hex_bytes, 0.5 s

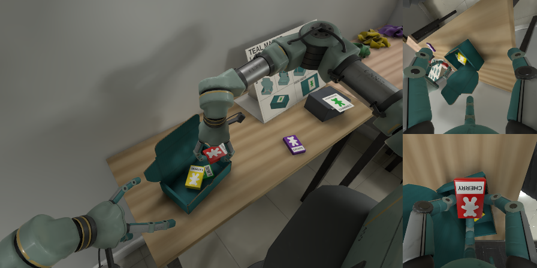R 14 571 438, -3 100 3, -1 3 -100, 51, tips 0 -35 146, 31 17 146, -26 15 146. L -162 541 234, 47 71 52, -57 70 -43, 142, tips 0 82 146, 71 -41 147, -71 -41 147. Base. Camera 675, -3 74 67, 100 4 0

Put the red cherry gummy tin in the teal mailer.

5F19708D98167FD91CBF68008008008008008007E47F78008028057FC800800800000800800800800800800800800800800800800
